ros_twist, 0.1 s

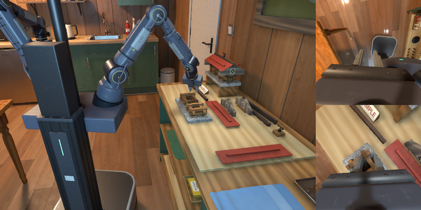R 291 -615 108, 47 -15 -87, -30 -95 0, 32. L 316 326 283, 0 0 -100, 0 -100 0, 29. Base. Camera -945 -525 610, 89 10 -44, 10 -99 -1

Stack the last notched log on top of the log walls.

right_twist: {linear: {x: -0.005, y: -0.038, z: 0.000}, angular: {x: 0.04, y: 0.08, z: -0.69}}
right_gripper: {position: 0.025}
left_twist: {linear: {x: 0.000, y: 0.000, z: 0.000}, angular: {x: 0.00, y: 0.00, z: 0.00}}
left_gripper: {position: 0.029}
cmd_vel: {linear: {x: 0.000, y: 0.000}, angular: {z: 0.00}}
